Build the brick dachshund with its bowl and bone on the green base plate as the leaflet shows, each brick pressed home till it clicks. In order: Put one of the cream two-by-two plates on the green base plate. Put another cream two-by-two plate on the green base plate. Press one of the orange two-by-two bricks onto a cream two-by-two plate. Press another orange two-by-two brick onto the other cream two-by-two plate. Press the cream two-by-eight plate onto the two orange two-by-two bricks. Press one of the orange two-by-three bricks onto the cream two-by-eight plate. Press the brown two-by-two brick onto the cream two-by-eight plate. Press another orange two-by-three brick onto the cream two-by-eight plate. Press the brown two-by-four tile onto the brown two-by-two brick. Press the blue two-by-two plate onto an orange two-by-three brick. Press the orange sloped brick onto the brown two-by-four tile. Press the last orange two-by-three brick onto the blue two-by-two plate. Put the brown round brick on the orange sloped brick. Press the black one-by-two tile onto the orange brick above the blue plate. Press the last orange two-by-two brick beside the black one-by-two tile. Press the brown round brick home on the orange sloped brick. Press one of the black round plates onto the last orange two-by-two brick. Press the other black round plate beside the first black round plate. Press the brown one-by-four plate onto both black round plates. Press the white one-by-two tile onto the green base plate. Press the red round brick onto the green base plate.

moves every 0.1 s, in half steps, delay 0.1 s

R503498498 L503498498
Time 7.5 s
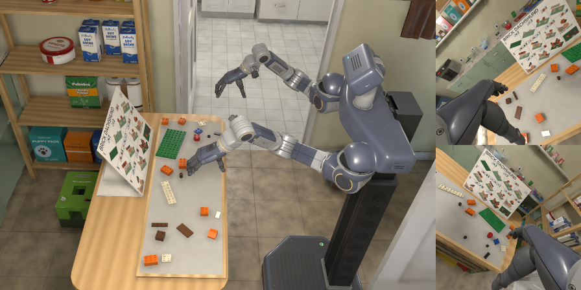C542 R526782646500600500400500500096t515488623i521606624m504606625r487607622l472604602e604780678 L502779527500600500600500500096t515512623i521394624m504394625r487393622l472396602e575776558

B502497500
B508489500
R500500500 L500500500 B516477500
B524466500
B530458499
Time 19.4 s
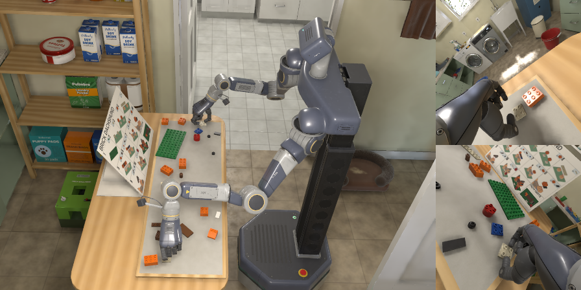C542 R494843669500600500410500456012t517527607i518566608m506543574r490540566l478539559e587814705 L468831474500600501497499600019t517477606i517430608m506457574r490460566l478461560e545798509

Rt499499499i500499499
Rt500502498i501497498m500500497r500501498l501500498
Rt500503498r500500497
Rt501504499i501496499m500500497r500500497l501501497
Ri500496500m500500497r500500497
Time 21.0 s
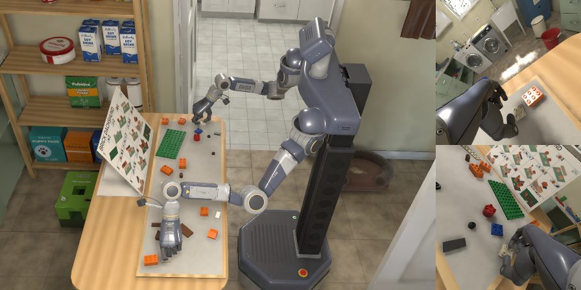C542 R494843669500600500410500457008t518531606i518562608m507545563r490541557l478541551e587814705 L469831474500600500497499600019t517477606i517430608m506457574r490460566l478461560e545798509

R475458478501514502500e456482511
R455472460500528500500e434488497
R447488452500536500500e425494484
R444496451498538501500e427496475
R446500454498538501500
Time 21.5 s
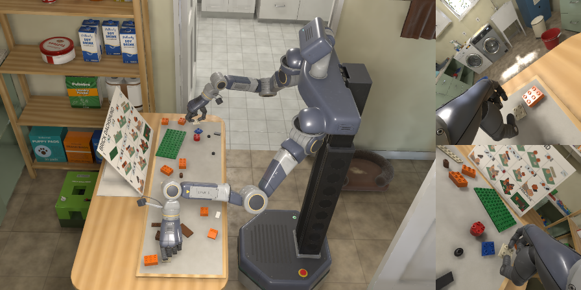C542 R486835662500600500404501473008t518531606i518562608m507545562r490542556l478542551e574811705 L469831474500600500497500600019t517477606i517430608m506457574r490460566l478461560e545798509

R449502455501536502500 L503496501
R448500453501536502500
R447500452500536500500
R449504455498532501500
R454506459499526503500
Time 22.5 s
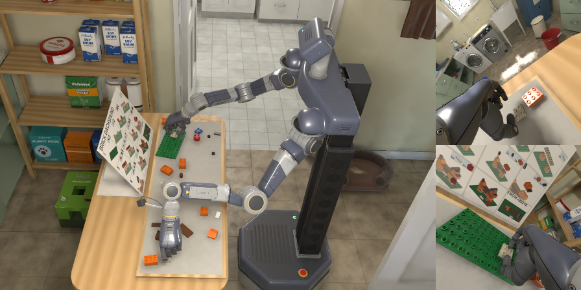C542 R463839642500600500402500521008t518531606i518562608m507545562r490542556l478542551e547807688 L468831474500600501497499600019t517477606i517430608m506457574r490460566l478461560e545798509

hold
R501500502500496500500
R499502503499494498500
Re497494507
R501502504498498501500
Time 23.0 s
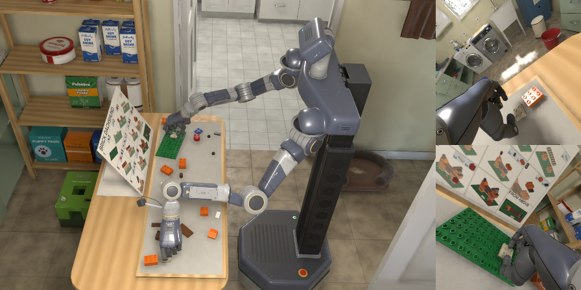C542 R462840642501600500402501518008t518531606i518562608m507545562r490542556l478542551e547807688 L468831474500600501497499600019t517477606i517430608m506457574r490460566l478461560e545798509

R501504502
R503504501
hold
R503502501
hold
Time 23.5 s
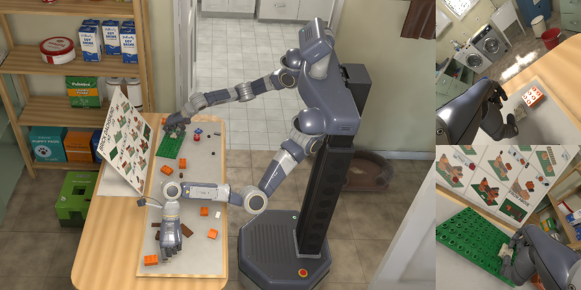C542 R462840643500600500402500518008t518531606i518562608m507545562r490542556l478542551e547807689 L469831474500600501497499600019t517477606i517430608m506457574r490460566l478461560e545798509

hold
R503504501
R503508501
R503514501
R503520501t499502499r500501500
R503522501
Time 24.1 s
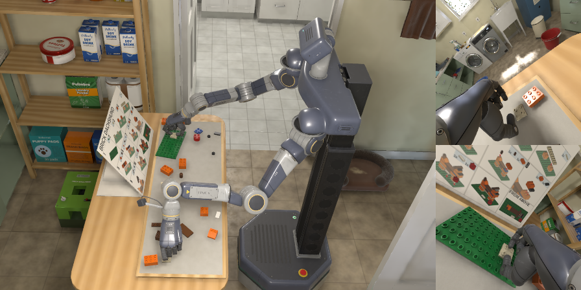C542 R462841642499600499402499517008t518531606i518563607m507545562r490542556l478542551e548807689 L469831474500600501497499600019t517477606i517430608m506457574r490460566l478461560e545798509

R503524501
hold
hold
hold
R503510501t500501500i500497500 L499506503
R503500501t500501500i500499500 L501514504
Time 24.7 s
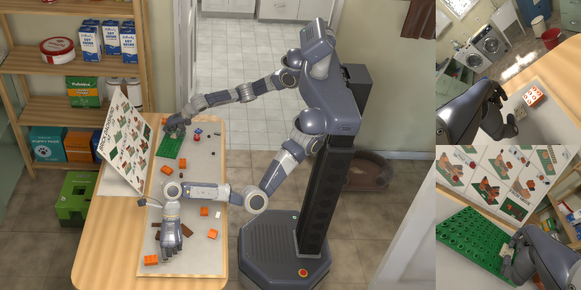C542 R462842642499600499402499518008t518531605i518563607m507545562r490543556l478542551e548808688 L469831474500600501497499600019t517477606i517430608m506457574r490460566l478461560e545798509

R503498501t500498500i500501500 L502526503499498498500
R503494501t500497500i500503500 L504532502
R503480501t499495500i499505500 L505534504
R503464501t499495500i499505500m500499503r500499502l500499501 L506534501
R503458501i499504500m500499506r500499504l501498505 L503526501
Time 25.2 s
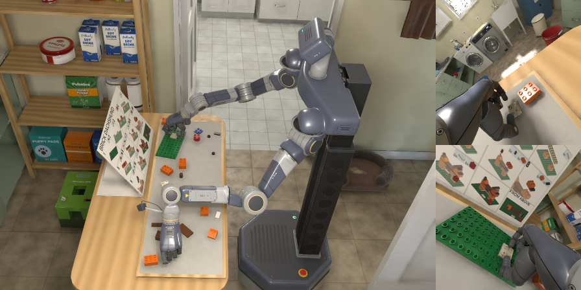C542 R462840642500600499402500518013t517528606i518566607m507545562r490543556l478542551e547807688 L469839474500600500496500600019t517477606i517430608m506457574r490460566l478461560e545800511

R501460502t500498501i500503501l500499503e482476505 L503518501
R501474502m500500506r500499506l501498503
Rm500500505r500499505l501498503
Rm500499505r500499505 L501498502
Rr500500502
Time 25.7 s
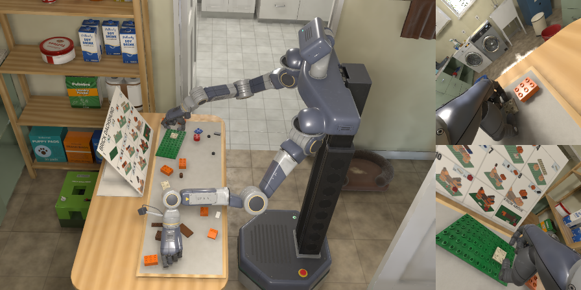C542 R462832642500600500402500518018t517524607i517570608m507544571r490541563l479539556e545803690 L469843474500600500496500600019t517477606i517430608m506457574r490460566l478461560e546802511

Rr500500501l500500502
hold
hold
R502500503l500501501
hold
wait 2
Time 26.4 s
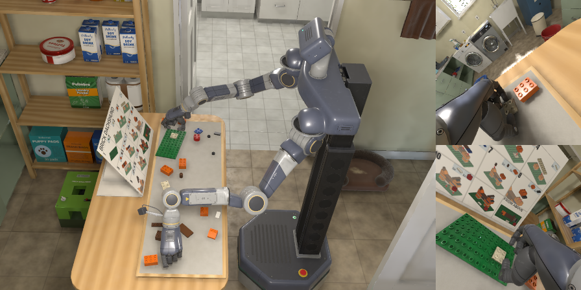C542 R462833643500600500402500518018t517524607i517570608m507543574r490540566l478539560e545804690 L469843474500600500496500600019t517477606i517430608m506457574r490460566l478461560e546802511

Rt500499501i499501502m500500501
Rt501494508i499508510m499501511
Rt501482516i501521517m498510532
Rt501473515i503529513m499538546
Rt498473507i505521505m501559536
Rt498484501i506508500m502543517
Rt498493499i504504499m501525501
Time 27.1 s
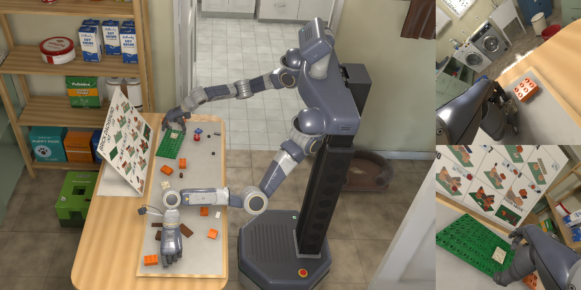C542 R462833643500600500402500518080t517496625i519602625m505579624r490540566l478539560e545804690 L469843474500600500496500600019t517477606i517430608m506457574r490460566l478461560e546802511

Rt499497499m500511499
Ri501504499m500507499
hold
R498498511t500508501i500491501m500490500 Lt500495501i500505500
R493498529500498500500t500516501i500487501m500488500
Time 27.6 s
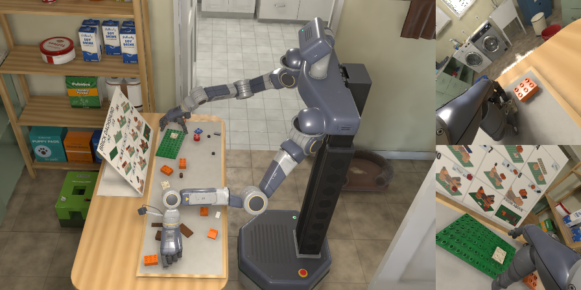C542 R462833643500600500402500518096t515488623i523605625m506606625r490540566l478539560e545804690 L469843474500600500496500600019t517477606i517430608m506457574r490460566l478461560e546802511

R485496552500494500500t500515501i500488500m500488500 Li500506500
R475494573500490500500t499512500i500490500m500488500 Lt500500499i500502499
R470494587500488500500t499513500i500489500m500488500 Lt500498498i501504497m500500498r500500498l501500498
R469494592500488500500t500513500i500489500m500488500e510480532 Lt501496498i501505497m500500497r500500497
R473494587500488500500t500504500i500490500m500489500e506478530 Lm500500497r500500497l501500497
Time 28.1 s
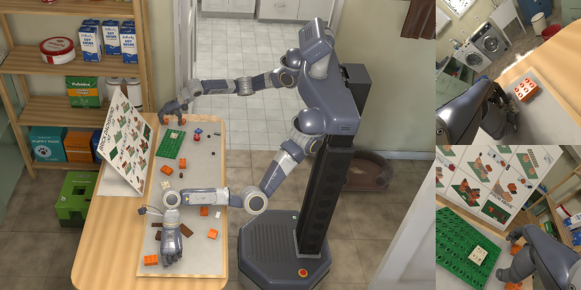C542 R457832658500600500401500511062t515509624i523585626m506586625r490540566l478539560e548802695 L469843474500600500496500600013t517473606i518435607m506457574r490460566l479461559e546802511

R476492578501490502500t500503500i500495500m500495500e503482522 Lt500497501i500503502m500500502r500500502l500500501
R480496563499494503500t500502500i500497500m500496500e500486514 Lt500502501i500499502
R484502547498496501500t500503500 Lt500499500i500501500m500500501r500500501l500500501
R493504532500498500500i500497500m500498500 Lt500497499i500503499m500500497r500500497l500500498
Rt501507499i500495499m500496499r500500498l501500498 Lt500496499i500504499
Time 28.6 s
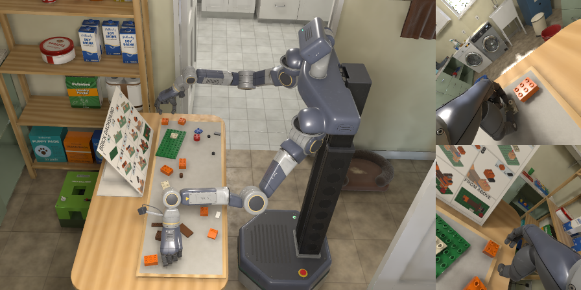C542 R450831677500600499400500503044t515517625i523576626m506576625r490540566l478539560e549798701 L469843474500600500496500600009t517471606i518438608m507457574r490460566l479461559e546802511

R501498502t500501500i501500500m500501500r500500501l501500500 L503486501m500500497r500500497l501500497
Ri500502500m500501500r500500501 L503464501i501504498m500500497r500500497
Rl500500501 L500452522500506500500m500500497l501499498e500490493
Ri500501500 L498460560500518500500t501497498m500500497r500500497l500499498e503504501
L497476590500526500500m500500497l500500498e506518513
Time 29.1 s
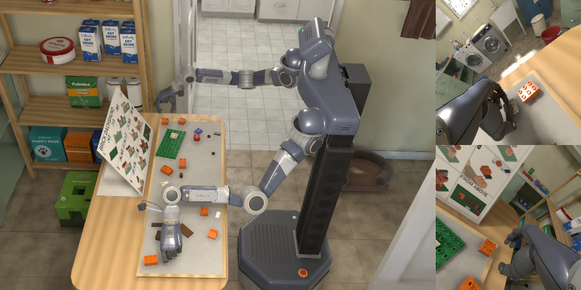C542 R449832678500600500400500503041t515519624i523575626m506575625r490540566l479539560e549797701 L468837476500600500498500600007t517470607i518438608m507457568r490460561l479461555e546800510

L494488607500530500500m500500497r500499498l500500498e505524521
L493492609500532500500t500497498r500499498l500499498e502522523
L495494608500534500500m500499498e502518523
L494496604500536500500r499499498l500499499e500514522
L494496599502538499500e498512521
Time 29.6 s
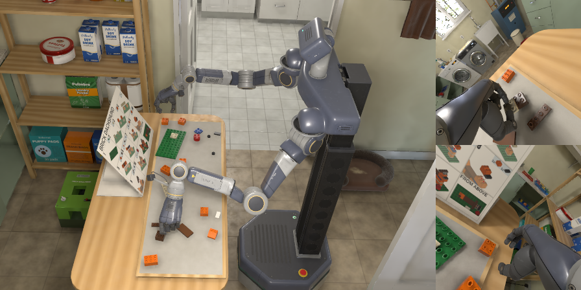C542 R449832679500600500400500503041t515519625i524575626m506575625r490540566l479539560e549797701 L466833503500600499526501597007t518469606i518438608m507456564r490459557l479459552e548806515

L493496595502538499500e495510518
L495498591500538500500m500499499r500498499l500499499e497508517
L496500588500538500500e496506515
L494498587503536501500e494502516
L496498586503536501500e491502516
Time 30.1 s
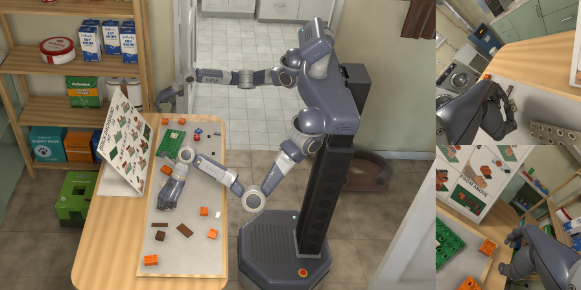C542 R450832679500600500400500503041t515519625i524575626m506575625r490540566l479539560e549797701 L464833529500600499558501581008t518469606i518438608m507455563r490457556l478458551e547809520

L495498584500538500500e490500517
L495500584500538500500e488498518
L495500584501538502500e487496516
L497500583500536500500
L496498586500536500500
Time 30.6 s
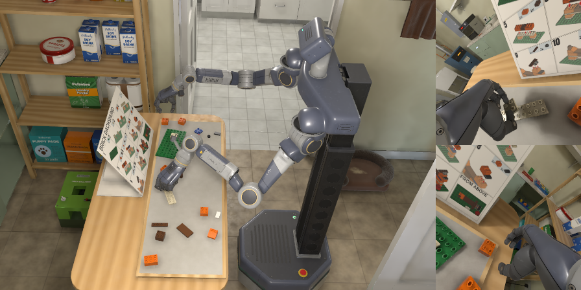C542 R450832679500600500400500503041t515519625i524575626m506575625r490540566l479539560e549797701 L462833553500600500583500556008t518469606i518438608m507455563r490457556l478458551e545809524

L494498587503538501500
L496500588503538501500
L495500591500536500500e476484524
L495502594500536500500e472482527
L494506597500538500500e472482534
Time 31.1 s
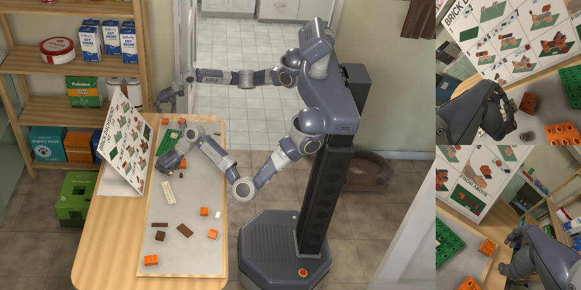C542 R450832679500600500400500503041t515519625i524575626m506575625r490540566l479539560e549797701 L461833577500600500597500524008t518469606i518438608m507455563r490457556l478458551e540807531

L493506602501536502500e474482543
L494504604501534502500e474480547
L495506601501532502500e475480552
L495506594503526501500e477478550
L496506578503520501500
